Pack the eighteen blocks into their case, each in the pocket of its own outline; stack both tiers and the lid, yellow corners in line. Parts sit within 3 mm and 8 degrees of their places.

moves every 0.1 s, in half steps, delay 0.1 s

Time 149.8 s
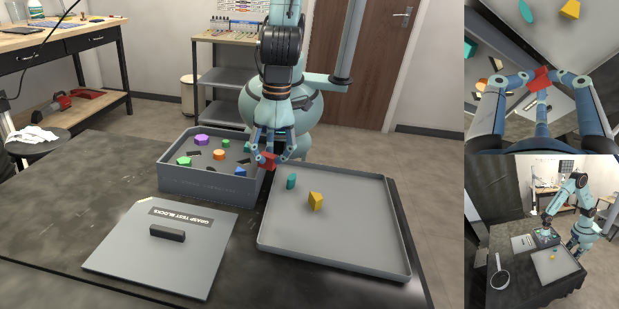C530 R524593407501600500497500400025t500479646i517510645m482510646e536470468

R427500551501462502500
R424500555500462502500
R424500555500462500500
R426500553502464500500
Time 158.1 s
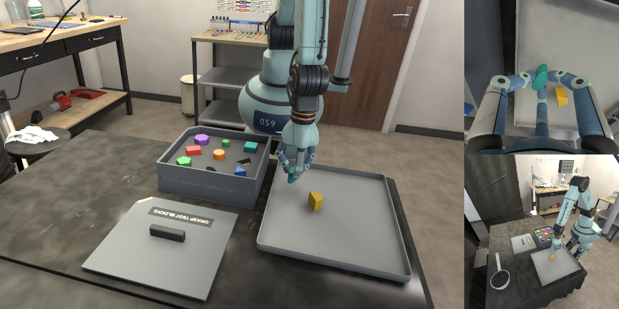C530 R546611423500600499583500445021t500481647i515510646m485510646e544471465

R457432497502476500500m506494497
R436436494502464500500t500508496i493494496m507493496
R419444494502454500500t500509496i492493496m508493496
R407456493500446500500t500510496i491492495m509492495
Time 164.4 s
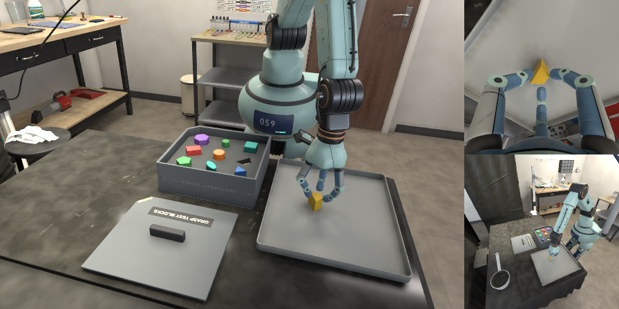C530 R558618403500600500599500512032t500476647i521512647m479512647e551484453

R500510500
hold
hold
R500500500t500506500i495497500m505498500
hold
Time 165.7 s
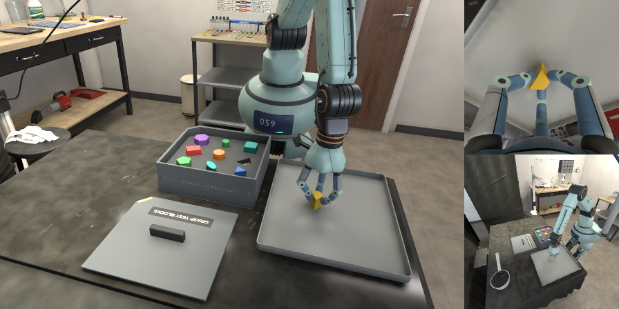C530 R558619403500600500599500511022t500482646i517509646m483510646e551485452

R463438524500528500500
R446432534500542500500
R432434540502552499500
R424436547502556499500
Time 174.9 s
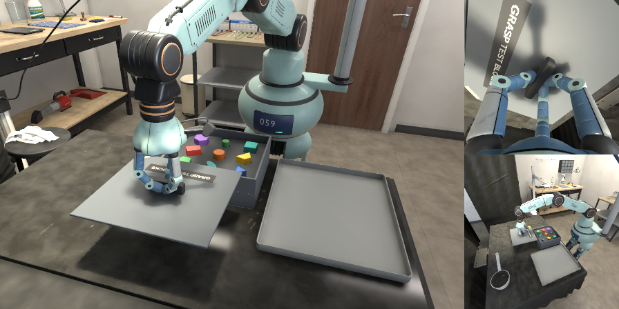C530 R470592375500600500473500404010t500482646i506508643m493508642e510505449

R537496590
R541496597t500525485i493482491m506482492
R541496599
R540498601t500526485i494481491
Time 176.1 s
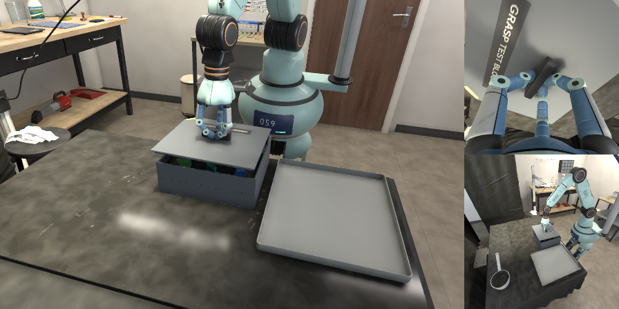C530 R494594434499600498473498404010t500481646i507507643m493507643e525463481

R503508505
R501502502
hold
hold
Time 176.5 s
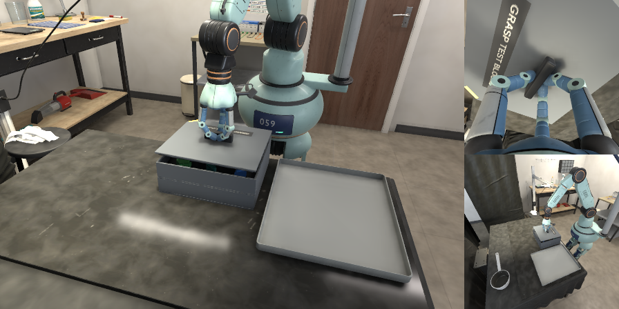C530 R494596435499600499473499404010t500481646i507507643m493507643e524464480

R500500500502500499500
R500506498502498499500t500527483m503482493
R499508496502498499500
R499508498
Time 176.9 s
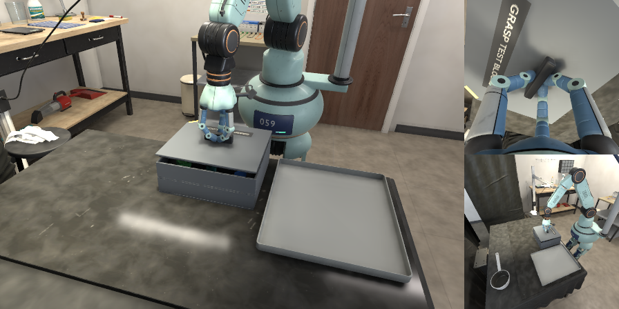C530 R494597435500600501474501403010t500481646i507507643m493507643e523465479

R500508500
R502508500
R500508500
R500508500
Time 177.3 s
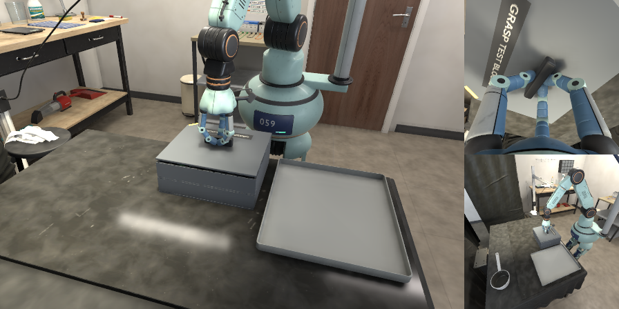C530 R494599435501600501474501403010t500481646i507507643m493506643e523466478

R500506500t500528483i497481493
hold
R500500500
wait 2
R500502500t500521489i497487495m502488496
Rt500506497i499496499m501496499
Rt500499500i501501500m499501500
Rt500497500i503502500m497502500
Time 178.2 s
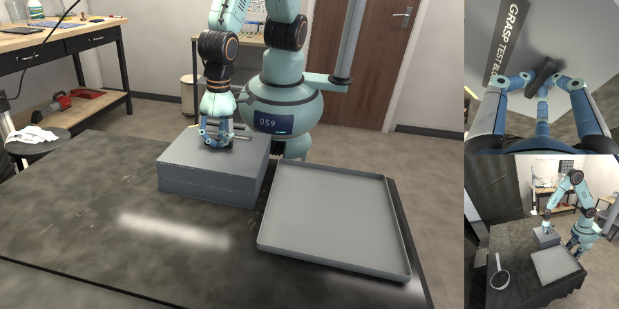C530 R494600435501600501474501403010t500480646i507507643m492507643e522467477

Rt500495500i507503501m493503501
Rt500491500i516506503m486506503
Rt500493500i516506503m486506503
Rt500498500i510504502m490504502
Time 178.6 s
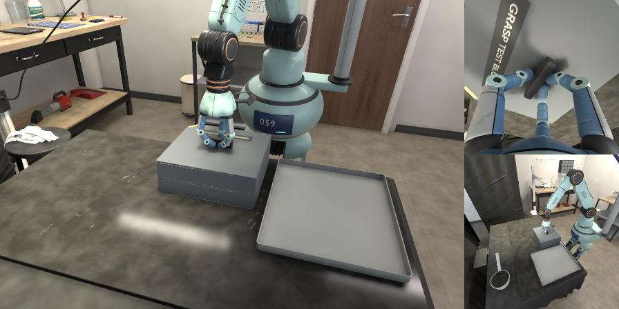C530 R494601435501600501474501403024t500474646i514510644m486510644e522467477

hold
Rm498500501
R500496500
R500484500
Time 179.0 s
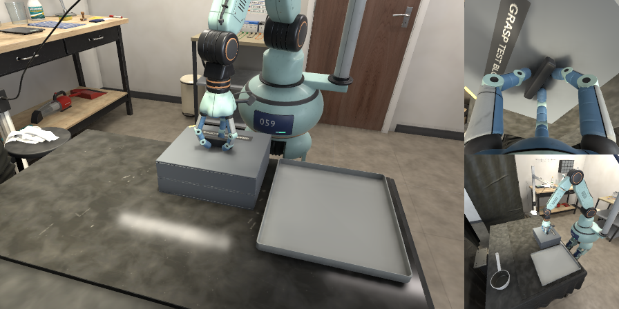C530 R494601435501600501474501403039t500472647i523514646m477514646e522467477

R500468500i501500500
R500446500
R503428505
R510418517
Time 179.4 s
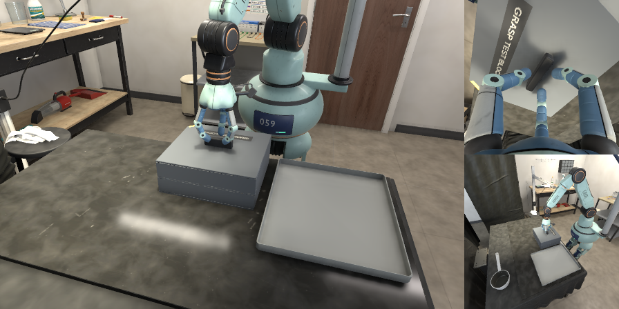C530 R494592435500600500474501403040t500472647i524514646m476514647e526461484

R517418529500500500500
R521424538
R523432541500500500500
R518450534
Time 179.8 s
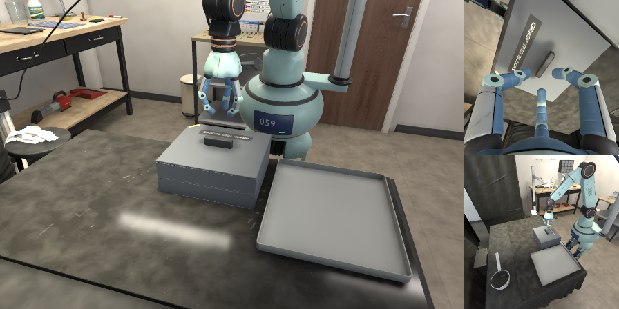C530 R498576441500600500474500403040t500472647i524514646m476514647e533455495

R513466522
R506486508
hold
R500500500
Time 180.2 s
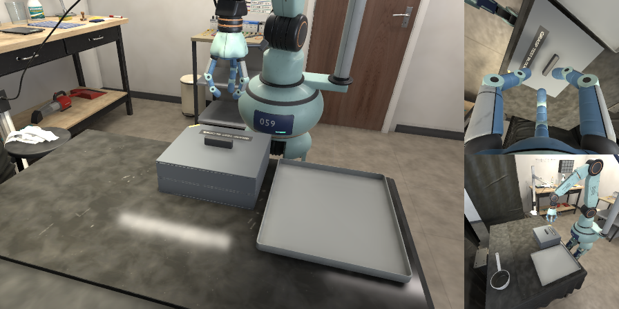C530 R501568446500600500474500403040t500472647i524514646m476514647e538452504

hold
hold
hold
hold
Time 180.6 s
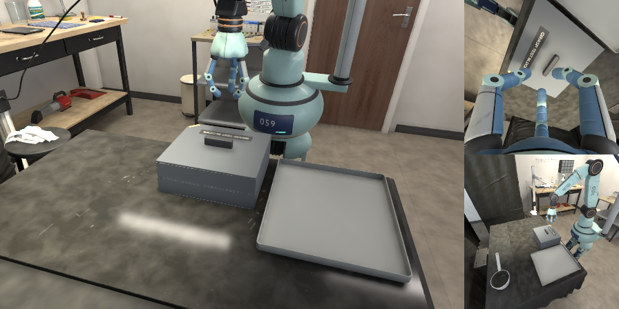C530 R501568446500600500474500403040t500472647i524514646m476514647e538452503

hold
hold
hold
hold
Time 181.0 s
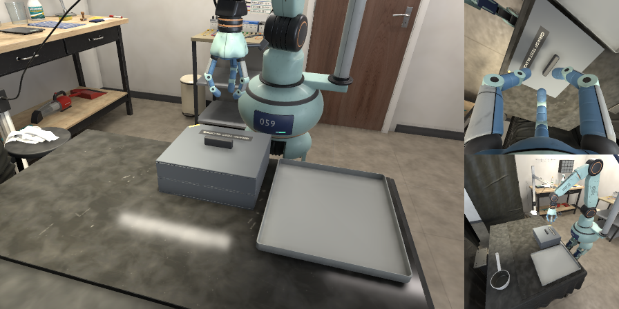C530 R501568446500600500474500403040t500472647i524514646m476514647e538452503

hold
hold
hold
hold
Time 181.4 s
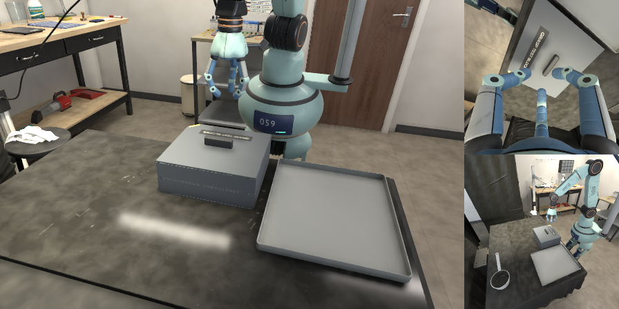C530 R501568446500600500474500403040t500472647i524514646m476514647e538452503

done
